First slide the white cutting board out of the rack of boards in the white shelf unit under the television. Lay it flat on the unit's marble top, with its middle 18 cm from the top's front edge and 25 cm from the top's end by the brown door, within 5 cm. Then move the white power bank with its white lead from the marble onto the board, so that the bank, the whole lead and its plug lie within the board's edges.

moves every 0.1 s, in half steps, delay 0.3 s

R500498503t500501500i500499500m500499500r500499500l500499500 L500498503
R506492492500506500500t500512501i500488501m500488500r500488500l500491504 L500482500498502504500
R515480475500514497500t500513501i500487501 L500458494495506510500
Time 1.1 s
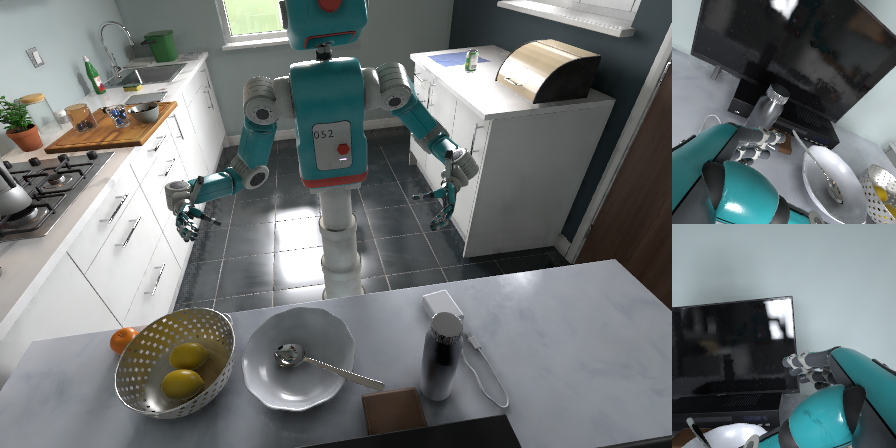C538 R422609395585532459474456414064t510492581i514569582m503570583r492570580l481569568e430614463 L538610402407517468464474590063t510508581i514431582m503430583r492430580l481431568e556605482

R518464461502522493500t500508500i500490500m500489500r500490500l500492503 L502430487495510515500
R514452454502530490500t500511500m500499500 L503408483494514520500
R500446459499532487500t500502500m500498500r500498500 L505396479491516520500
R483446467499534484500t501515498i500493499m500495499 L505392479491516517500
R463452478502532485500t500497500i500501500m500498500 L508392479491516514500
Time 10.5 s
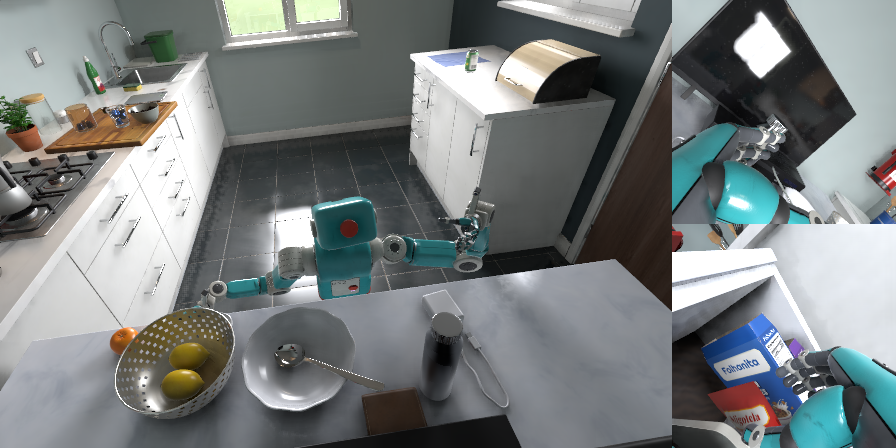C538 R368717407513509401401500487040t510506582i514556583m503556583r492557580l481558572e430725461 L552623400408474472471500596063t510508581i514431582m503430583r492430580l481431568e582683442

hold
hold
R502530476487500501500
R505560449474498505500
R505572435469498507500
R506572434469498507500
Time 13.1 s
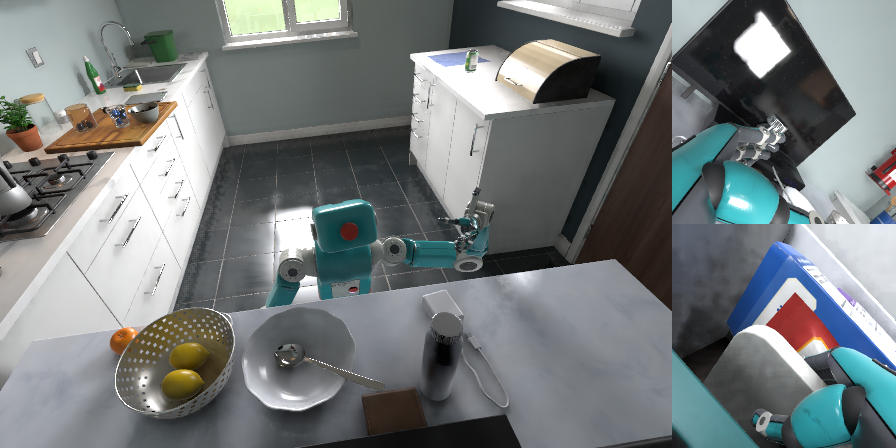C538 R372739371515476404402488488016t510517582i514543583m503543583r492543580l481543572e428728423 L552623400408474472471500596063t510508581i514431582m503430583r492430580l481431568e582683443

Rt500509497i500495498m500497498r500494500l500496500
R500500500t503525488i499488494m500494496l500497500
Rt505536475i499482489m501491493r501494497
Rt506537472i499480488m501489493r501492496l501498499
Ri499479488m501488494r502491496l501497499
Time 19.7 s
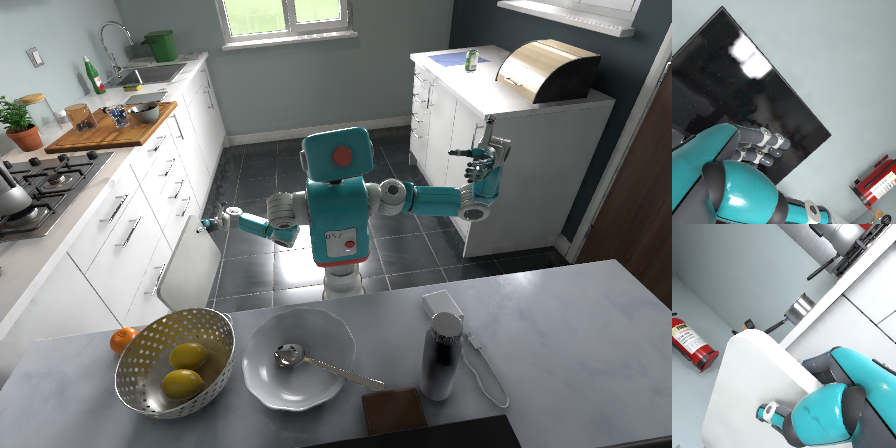C538 R376660461503470405400495498006t510521582i514538582m501536583r492535580l481533572e442682476 L552580400407475472471500596051t510498583i514438584m503437583r492437580l481436570e580639446

R513390502479484484500 Lt501475497i500513500m500507499
R513390493479486487500e479468522 Lt500493500i500505500m500503500
R513392485479486487500e469474510 Lt500506500i500498500m500499500l501502501
R517398471476482486500e463478502 Li500494500
R521404455478476488500i499480489r500496498l501497499e458480496 Ll500501500
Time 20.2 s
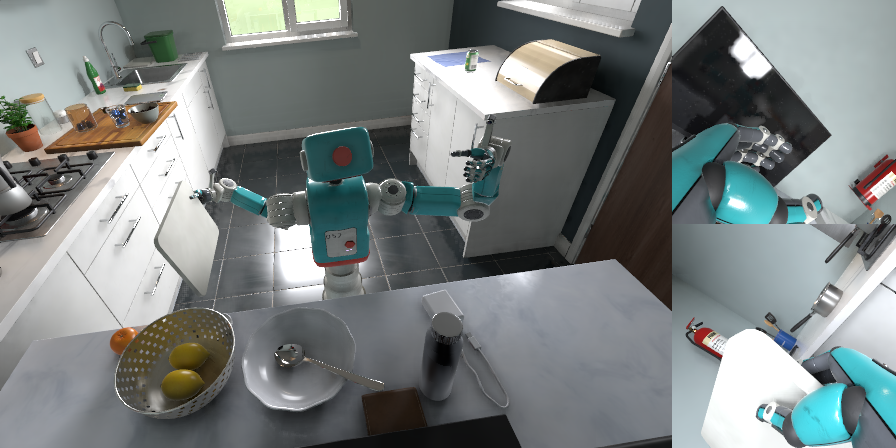C538 R380631463513456411402509481006t509521582i514538582m501537583r492536580l481533572e439671487 L552580400407475472471500596029t510485582i514447583m503445582r492442580l481440571e580639446

R526418437478472488500e461484493 Ll500499500
R531432422478470491500e465486492
R534448413478468491500e468490489
R536462406479468492500e465492483
R536470404480468494500r501497499e461492479
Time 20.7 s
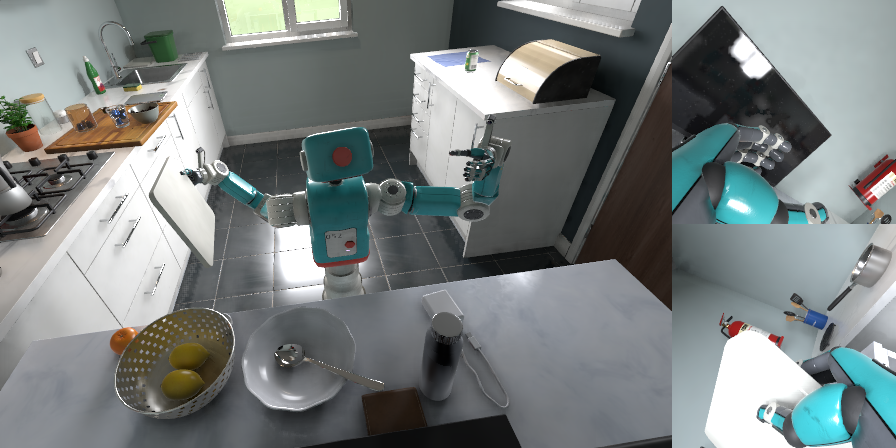C538 R385606451525442423409514460006t509521582i513538583m501537583r491536580l481533573e430665488 L552580400407475472471500596043t510496582i514442583m503442583r492442580l482442572e580639446

R536476401479468495500e456490473
R539480401479470495500e453486470
R541480404480470497500e448480461
R546482405482470498500e444480449 L501500504
R551484406482470498500e444482440
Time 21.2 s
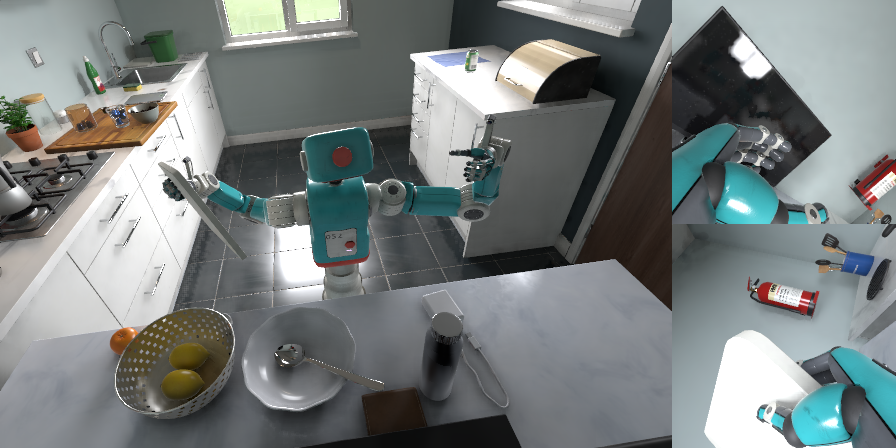C538 R396597425543431442425508434006t509521582i513538583m501537583r492536580l481533573e419661484 L552580400407475472471500596044t510496582i514442583m503442583r492442580l482440572e581639446

R560486411482470501500e447480429
R565488414481472504500e455478422
R571492420483474505500e463488411
R579492426484474507500e471490404 L501502504501500501500
R594494428483470511500e477490396 L503524503504506504500
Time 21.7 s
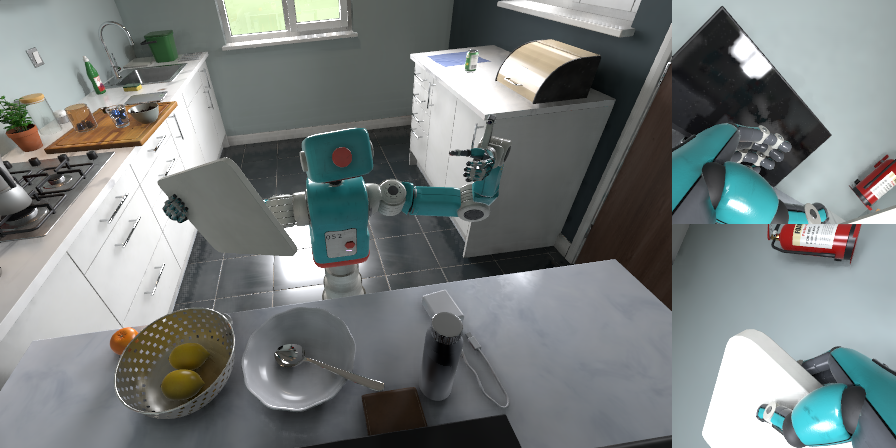C538 R410594401558426467447496415006t509521582i513538583m501537583r492536580l481533572e406656469 L552580400407475472471500596044t510496582i514442583m503442583r492442580l482440572e581639447

R597498437487472512500e488488402 L504550496507514504500
R584502458492478518500e500494421 L499576490503516509500
R575502471498480524500e509502434 L488594487497516514500
R567506481501482527500e510504441 L472600479488510517500
R563508485503482527500i500479488r500499500l500502500e510496452 L461594470481506518500
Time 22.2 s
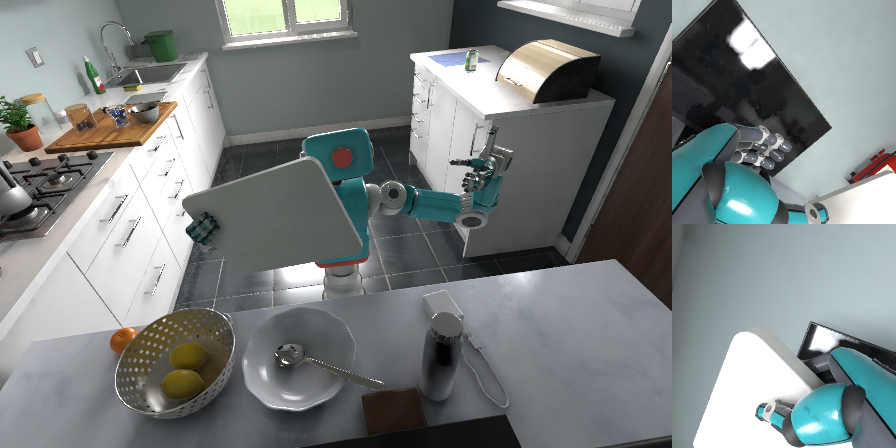C538 R433593383572431490469482407006t510521582i513538583m502536582r492535580l481532572e399654445 L552587399407473477477496597044t510496582i514442583m503442583r492442580l482440572e580644445

R568506488505480528500e509482454 L456588462475506518500
R573508487506478527500e507474452 L459582453475506518500
R577508483506474524500l500499500e512474448 L469564455484508515500
R578508481508474520500e525484436 L480544464491508511500
R570506484505478514500e533496436 L491522481494506505500
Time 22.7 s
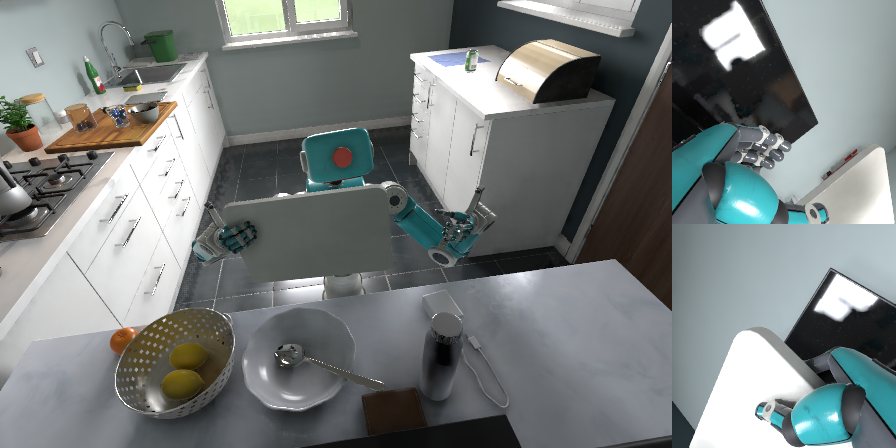C538 R452596379589454503492478403006t511521582i513538583m502536582r492535580l482533572e401653430 L544612391411456490485508598044t510496582i514442583m503442583r492442580l482440572e565672439

R556504486503482509500e532500446
R533500494503490503500e522502465
R511496500501496499500e512506483
Re507506493
R500496503503500494500
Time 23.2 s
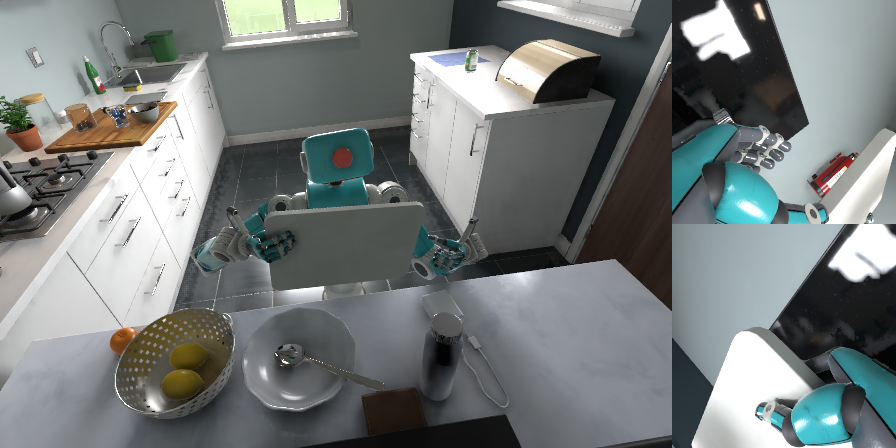C538 R470599374594470519514483402006t511521582i513538583m501536583r492535580l482532572e407648416 L541620384414449497488514598044t510496582i514442583m503442583r492442580l482440572e553681435

R500498503504500493500
hold
R500496503502500493500
hold
R500496503503500494500
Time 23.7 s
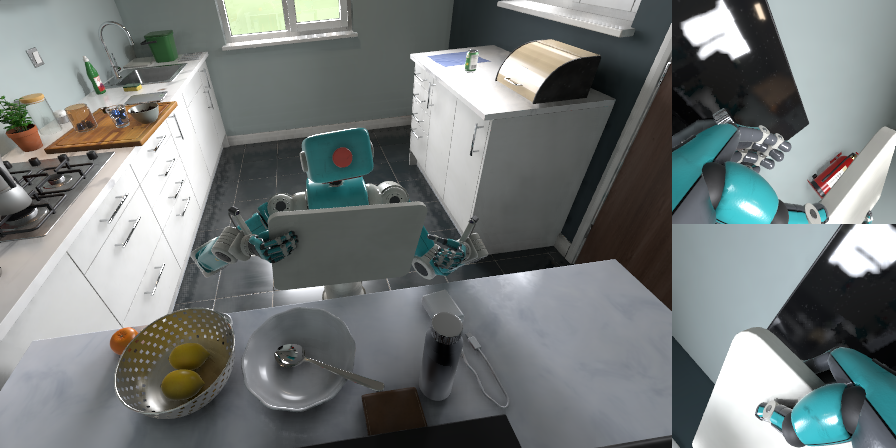C538 R470599374593470519515485402006t510521582i513538583m501536583r492535580l482532572e407648415 L541619384414449497488514598044t510496582i514442583m503442583r492442580l482440572e553680435

hold
hold
hold
hold
hold
Rt505536473
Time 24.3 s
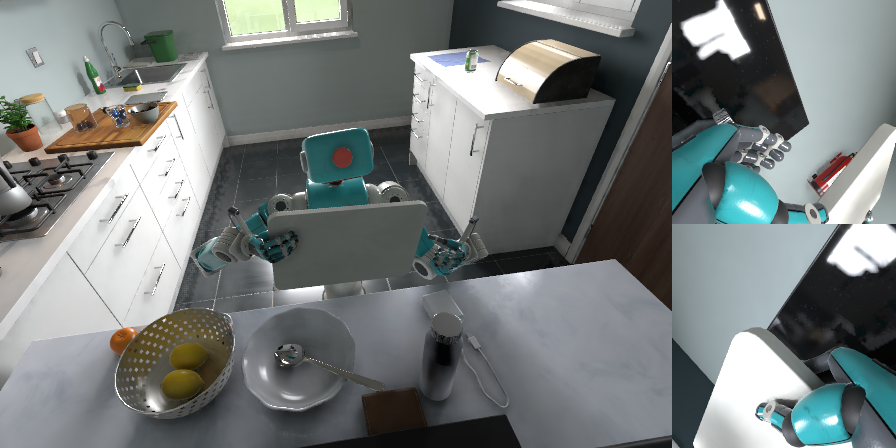C538 R470599374593468518514485402006t510521582i513538583m501536583r492535580l482532572e407647415 L541619384414449497488514598044t510496582i514442583m503442583r492442580l482440572e553680435

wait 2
L495500513507496502500t500496500i500504500m500505500r500505500l500505500
L488500522513492505500
L472498523513492505500t500496500i500504500m500505500r500505500l500504500
L461496514511494503500t500496500i500505500m500505500r500505500l500504500
L455496504t500496500i500505500m500505500r500505500l500505500
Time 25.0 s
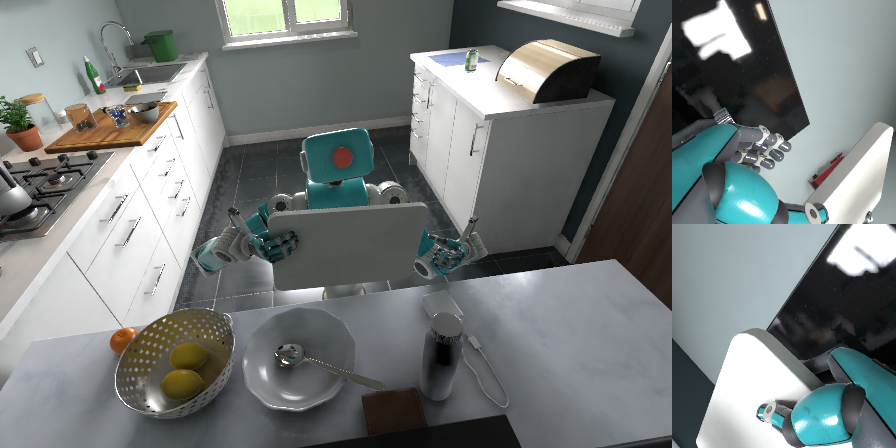C538 R470599374593468518514485402006t509521582i513538583m501536583r492535580l481532572e407647415 L541619385414449495487512598042t510495582i514443583m503443583r492443580l482442572e554681436

Rr500498499l499500500 L453496497t500496500i500505500m500505500r500505500
L456494494t500496500i500506500m500505500r500505500l500505500
L459494494t500495500i500506500m500505500r500505500l500505500
L465494495t500495500i500506500m500505500r500505500l500505500
L473496498t500495500i500506500m500505500r500505500l500505500
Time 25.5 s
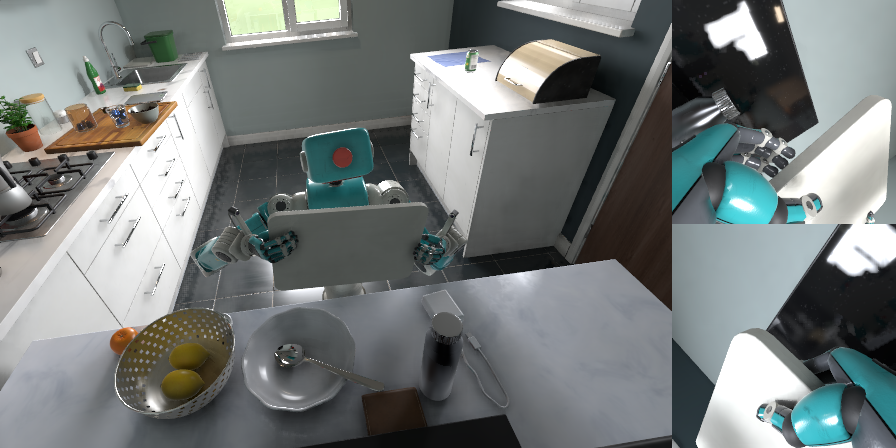C538 R470599374593468518514485402006t509521582i513538583m501536583r492535580l481532572e407647415 L531619387416448487483504598028t510489582i514451583m503452583r492451580l482450572e554682440

Lt500495500i500506500m500505500r500505500l500505500
R503498503i500478488l502500500 L496498501t500495500i500506500m500505500r500506500l500505500
Lt500494500i500503500m500505500r500506500l500505500
Li500501499r500506500l500505500
L498498504t501484494i499511496m500504498r500505500l500506500
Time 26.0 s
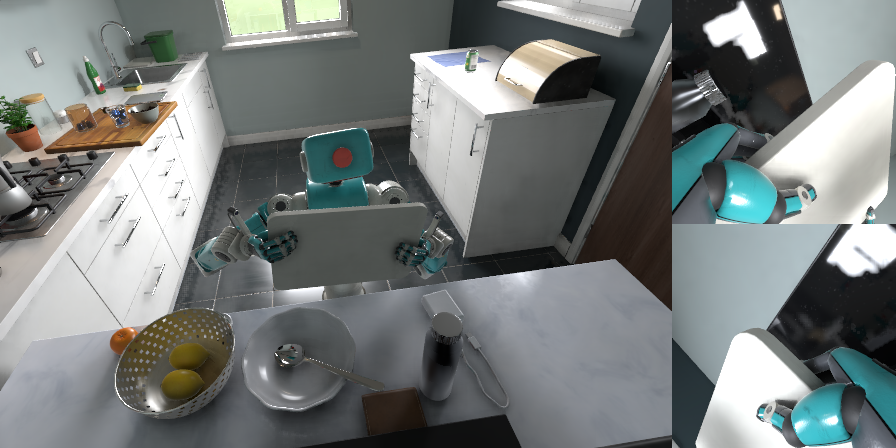C538 R470598374593469518514485402006t509521582i513538583m501536583r491535580l480532572e407647415 L523618385416448487483504598013t510482582i514459583m503459583r492459580l482458572e552682437

Lt503470483i499519491m500508495r501505498
Lt506463472i499524487m501511493r501508496
Lt506464473i499523487r501509496l502503499
Lt506464473i499524486m500512494r501508496
hold
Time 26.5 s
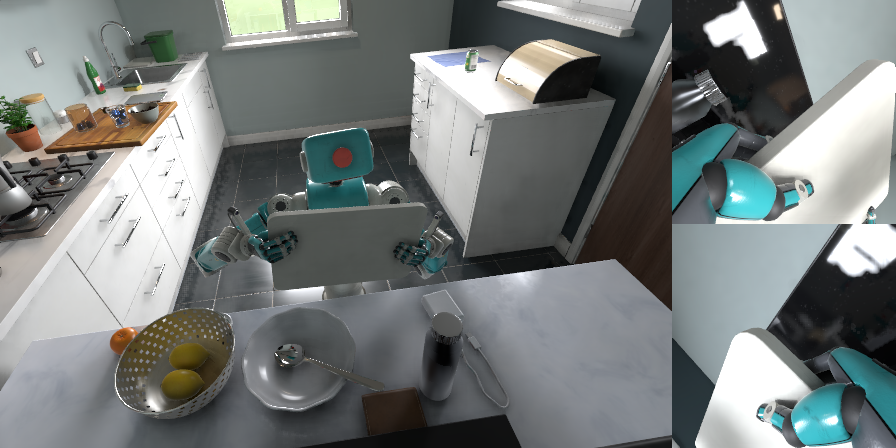C538 R470599374593469519515485402006t509521582i513538583m501536583r491535580l482533572e407647415 L523618385415448487482504598007t511479582i513462583m502462583r491464582l481465572e552682437

Lt505463473i498523487r502508496l501502499
R503500503500500497500t502522490i500488495m501494497r500499500
Rt499500500i500499500m500499500r500499500
R501498501500500497500t500498500i500502500m500502500r500502500l500502500
Rt500497500i501504500m500504500r500504500l500504500
R503500503t501492499i500510499m500510499r500514500l500512500
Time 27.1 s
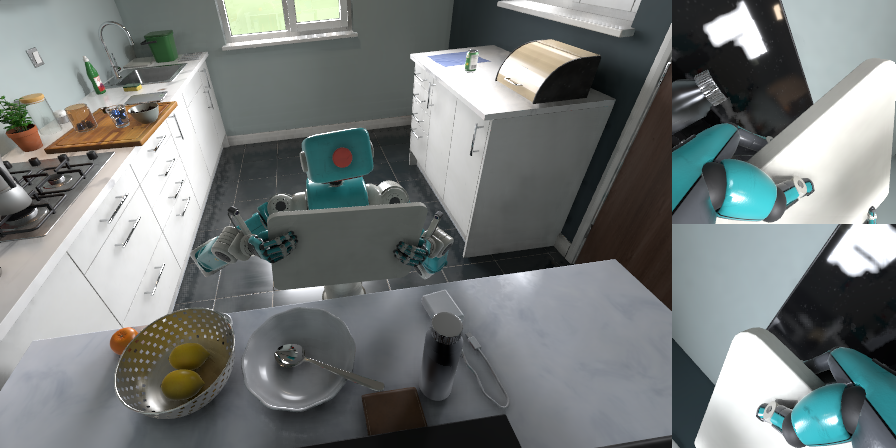C538 R470599374593470518515485402006t510521582i512539583m501536583r491535580l482533572e407647415 L523618385415449487482504598006t512479582i514463583m506463582r490465581l482466572e552682437

Rt501481499i500519499m500517500r500522500l501518501
Rt501486500i501515500m501514500l499520500 Li498522487m498512493r503509496
Rt500493500m501511500l500513500
Ri501502500l501507499
Rm501503500l501503499 Lm502508496r501508496l502501499
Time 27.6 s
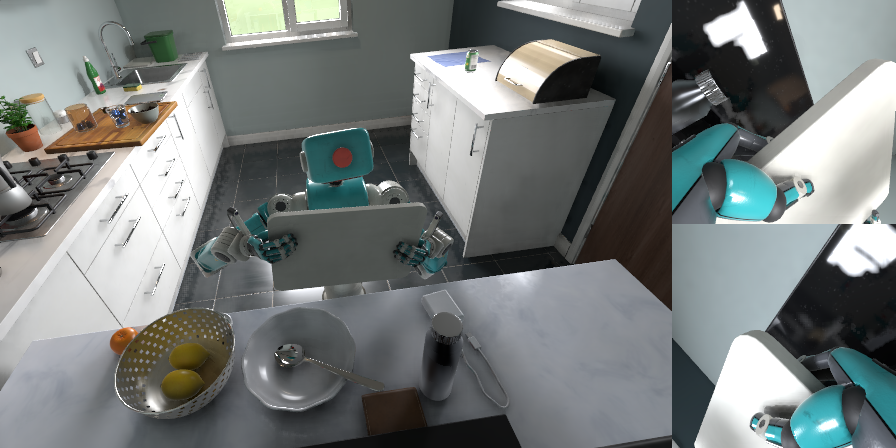C538 R470599374593469518514485402027t510511582i512549583m501547583r491548581l482544573e407648415 L523618385415449487482504598006t511479582i514463583m506463582r490465581l481466572e552682437

Rl500502499
hold
Lt505463472m500510494r503509496l500499500
Rt500501500
hold
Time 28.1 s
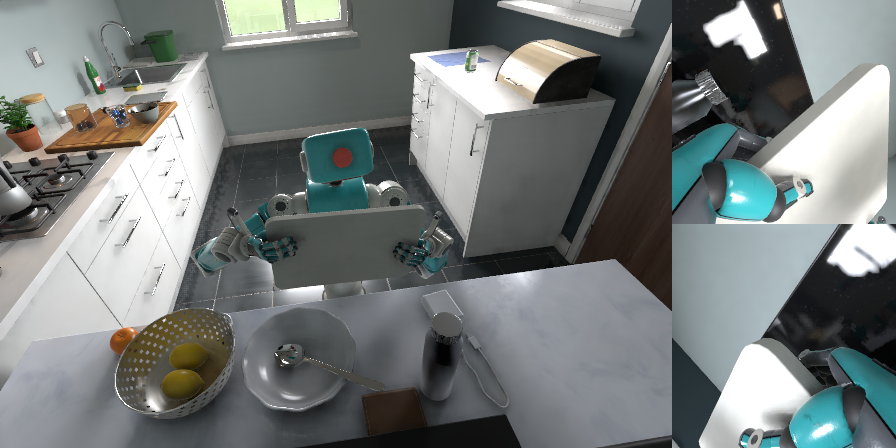C538 R470599374593468519514485402045t510503582i514558583m503558583r491558580l482557573e407648415 L523618385415449487482504598006t511479582i514463583m503463583r491466581l482467571e552682437

Lr500507496
R491498503
R472496499
R452496496501500504500 L514490503498498507500
R441498498504496510500 L538482506501494510500
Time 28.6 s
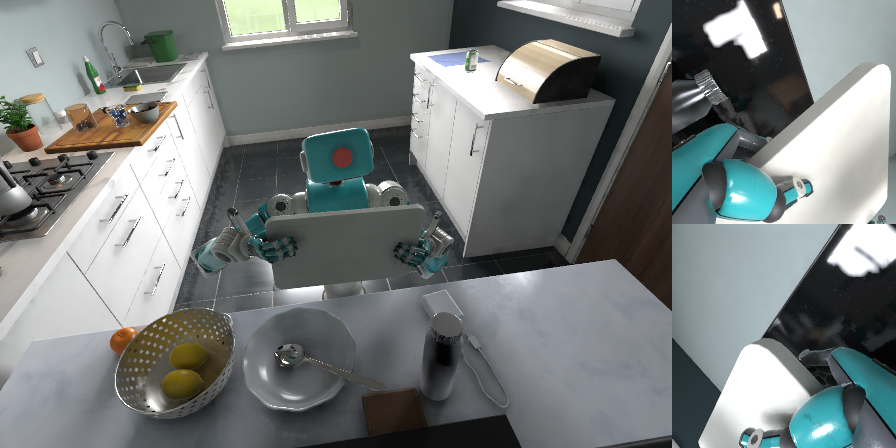C538 R470599374593468519514485402044t510504582i514558583m503558583r491558580l482557573e407648415 L523618385415449487483504598006t511479582i514463583m504464582r493465581l482466571e552682437

R448500502504492519500 L565474505504490516500
R469506507505490528500 L585462503505486520500
R487508509506488533500 L593460500506480524500
R493510510507488534500 L591468500508476529500t507463472r502508496
R490510510507488534500 L583482504509474530500
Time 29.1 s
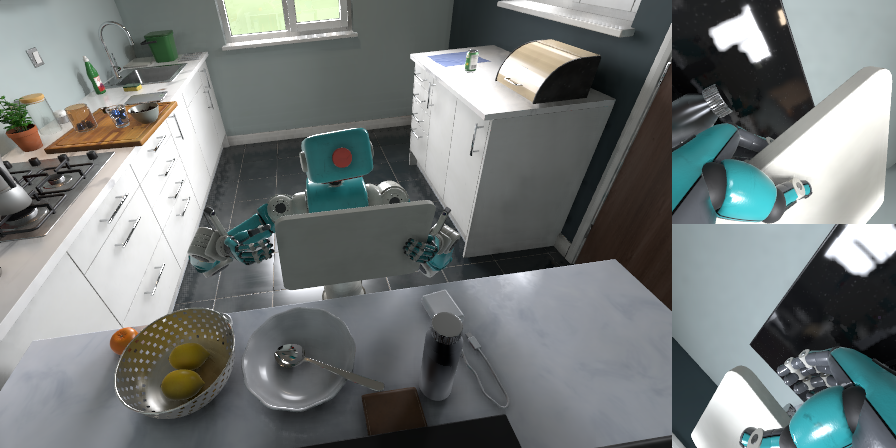C538 R458598373595475520518488402044t510504582i514558583m503558583r491558580l482557573e407649417 L530616385417447483479502598006t509479582i513463583m504463582r491465581l482466571e555680438

R490510510507488534500 L576492514510474531500
R491510511506488536500 L570502522512474530500
R491510511506488536500 L566508529513476532500r500508496
R491510508507490531500 L565510532513476532500
R493508507506492524500 L565510535513474532500
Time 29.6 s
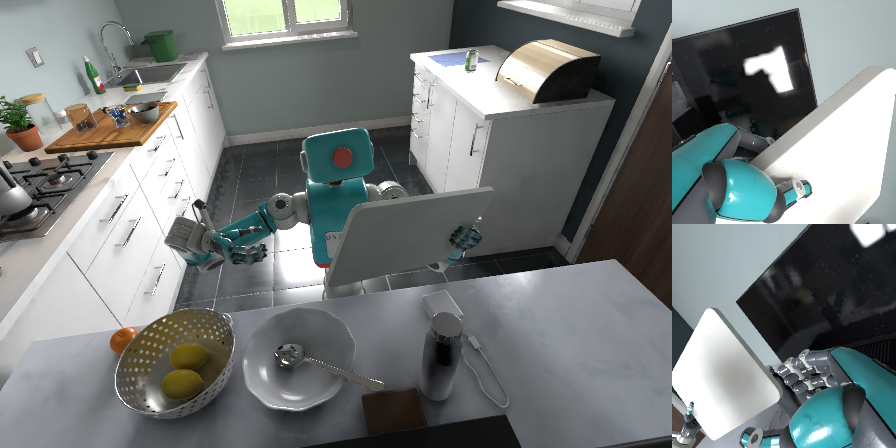C538 R455602375595502530530502405044t510504582i514558583m503558583r491558580l482557573e407643415 L553610385434435462460487591006t509479582i514463583m504463583r493464581l482465572e560677440

R496504507504494516500 L565512535512474530500
L565514535512476530500
L564516533513476532500
L561516530513476532500t509463472i498522488r501510495l501503499
L560520526512478530500
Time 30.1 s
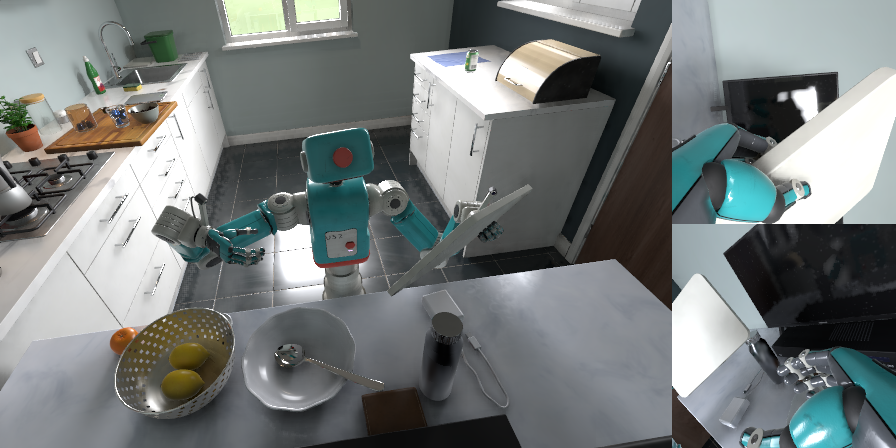C538 R453605377589524539536516408044t510504582i514558583m503558583r491558580l482557573e409637411 L571613393462429441447465577006t509479582i514463583m504462583r492463581l482464572e560679445

L559522522513478529500
L555524517513478529500r500509495
L552524514513476529500
L549526512515478527500
L548528510515478527500
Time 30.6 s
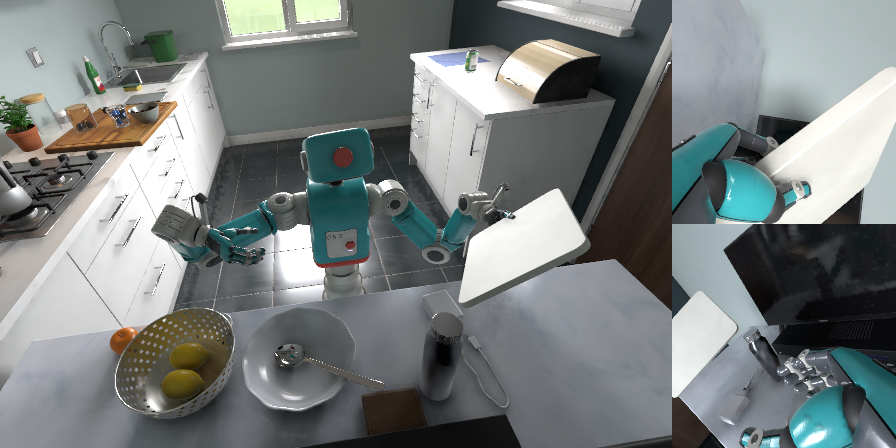C538 R453605377589524539536516408044t510504582i514558583m503558583r491558580l482557573e409637411 L588619399492434425444441558007t509479582i514463583m504462583r494462581l482463572e561679449

L545532510515480527500t510463473m499513494r500508496
L543532511515480527500
L538538517516480526500m499514493e500498486
R497500503 L533544524518482525500m498516491l499505499e496502487
L529546528520484525500t509464473m498515492
